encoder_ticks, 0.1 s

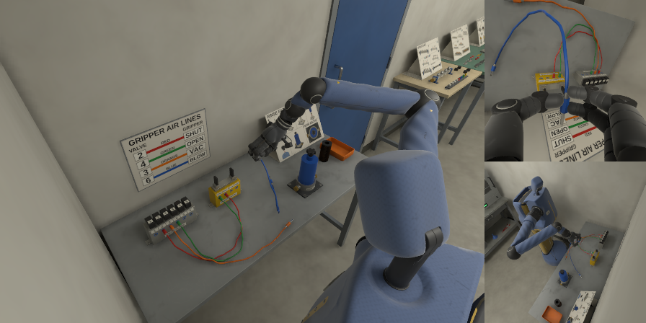R joints 127 74 -106 126 -69 14 65, 660 -349 362, 36 35 -86, 5 92 40, 5, tips 0 -14 157, 15 12 160, -15 14 160. Torso joints 728. Base. Camera 80 354 1098, 53 -56 -64, -73 -68 -1
3489,2889,838,3487,1264,2202,2792,5,0,-14,157,15,12,160,-15,14,160,728,0,0,2048

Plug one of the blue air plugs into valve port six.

3459,2802,820,3494,1271,2176,2860,0,0,1,149,15,-1,152,-15,0,152,727,0,0,2048
